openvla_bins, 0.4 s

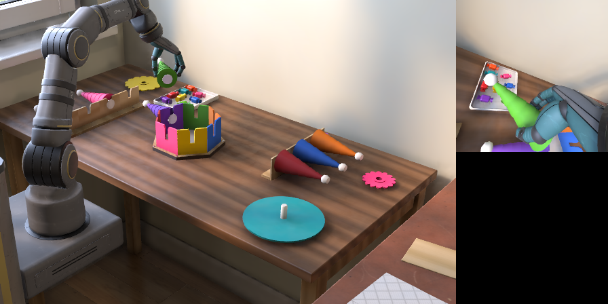R -173 -219 1949, -15 89 43, 97 4 25, 36, tips 13 14 104, 17 60 105, 4 64 105. Base. Camera 844, 1 -89 -46

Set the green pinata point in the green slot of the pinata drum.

183 146 104 129 179 170 66 128 128 128 128 128 128 128 128 128 128 128 128
